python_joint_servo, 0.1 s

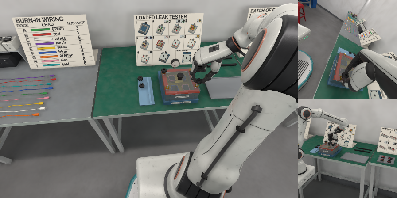R joints 35 12 103 6 98 -149, 488 -150 146, -1 1 -100, 28 96 0, 11, tips 21 43 176, 22 87 178, 10 64 89, -14 61 79, -31 59 72. Torso joints 416. Base. Head -6 54. Camera 14 148 673, 59 -6 -81, -10 -99 0
arm.servo_j([0.605, 0.214, 1.789, 0.096, 1.702, -2.597])
arm.gripper.move(0.011)
arm.move_thumb(0.021, 0.043, 0.176)
arm.move_index(0.022, 0.087, 0.178)
arm.move_middle(0.010, 0.064, 0.089)
arm.move_ring(-0.014, 0.061, 0.079)
arm.move_little(-0.031, 0.059, 0.072)
torso.move(0.416)
base.move(0.000, 0.000, 0.000)
head.move(-0.104, 0.941)

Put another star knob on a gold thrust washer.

arm.servo_j([0.605, 0.223, 1.786, 0.099, 1.698, -2.598])
arm.gripper.move(0.000)
arm.move_thumb(0.023, 0.054, 0.174)
arm.move_index(0.023, 0.077, 0.175)
arm.move_little(-0.030, 0.059, 0.073)
head.move(-0.106, 0.941)
